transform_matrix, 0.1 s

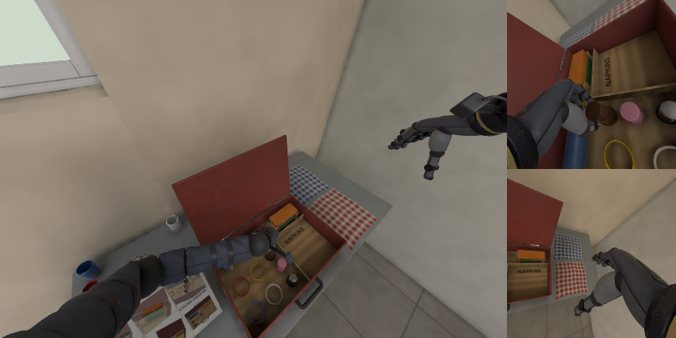R 449 -414 564, 0 0 -100, 100 0 0, 96, tips 15 -12 123, 21 106 124, 4 106 125, -13 107 122, -28 104 102. L 449 -96 98, -3 0 -100, -86 51 3, 21, tips 11 -22 124, 16 -71 125, 7 -45 62, -10 -43 56, -22 -42 51. Base. Head -3 42. Camera 134 -4 827, 75 -4 -67, -5 -100 0
right matrix: -0.001 1.000 0.001 0.449 1.000 0.001 0.000 -0.414 0.000 0.001 -1.000 0.564; gripper: 0.096; thumb: 0.015 -0.012 0.123; index: 0.021 0.106 0.124; middle: 0.004 0.106 0.125; ring: -0.013 0.107 0.122; little: -0.028 0.104 0.102
left matrix: -0.512 -0.859 -0.031 0.449 -0.859 0.512 -0.002 -0.096 0.017 0.025 -1.000 0.098; gripper: 0.021; thumb: 0.011 -0.022 0.124; index: 0.016 -0.071 0.125; middle: 0.007 -0.045 0.062; ring: -0.010 -0.043 0.056; little: -0.022 -0.042 0.051
base: 0.000 0.000 0.000
head: -0.048 0.729

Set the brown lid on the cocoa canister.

left matrix: -0.512 -0.858 -0.032 0.448 -0.859 0.512 -0.002 -0.096 0.018 0.027 -0.999 0.095; gripper: 0.007; thumb: 0.019 -0.064 0.107; index: 0.022 -0.030 0.107; middle: 0.007 -0.044 0.063; ring: -0.011 -0.042 0.056
